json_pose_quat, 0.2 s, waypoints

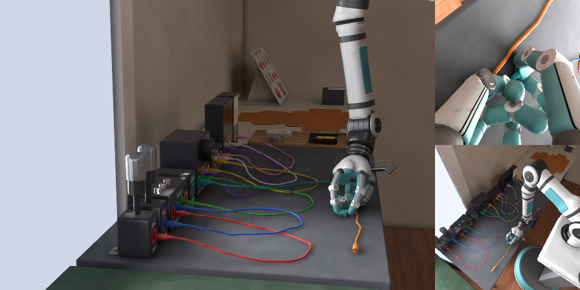R 397 102 0, 15 66 -74, 98 1 21, 21, tips 0 12 127, 25 -9 148, 15 22 148, 14 -9 106, 21 8 83. Base. Camera 407 1730 519, 18 -96 -21, -98 -19 0
{"arm": {"position": [0.397, 0.102, 0.000], "rotation": [0.179, -0.629, -0.688, -0.315], "gripper": 0.021, "thumb": [0.000, 0.012, 0.127], "index": [0.025, -0.009, 0.148], "middle": [0.015, 0.022, 0.148], "ring": [0.014, -0.009, 0.106], "little": [0.021, 0.008, 0.083]}, "base": [0.000, 0.000, 0.000]}

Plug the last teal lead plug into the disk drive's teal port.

{"arm": {"position": [0.397, 0.102, -0.001], "rotation": [0.179, -0.629, -0.688, -0.314], "gripper": 0.025, "thumb": [0.000, 0.028, 0.102], "index": [0.009, -0.002, 0.142], "middle": [0.007, 0.009, 0.143], "ring": [0.012, -0.017, 0.094], "little": [0.020, 0.007, 0.094]}}
